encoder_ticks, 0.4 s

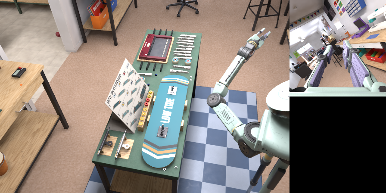R joints 40 80 54 78 -68 -25 -147, 340 -789 345, -30 -95 12, -80 19 -56, 26. Torso joints 598. Base. Camera 325 876 1346, 35 -59 -72, -89 -45 -7
2501,2958,2662,2936,1277,1761,372,26,598,0,0,2048

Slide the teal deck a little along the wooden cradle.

2619,2792,2485,2850,1539,1925,374,26,600,0,0,2048
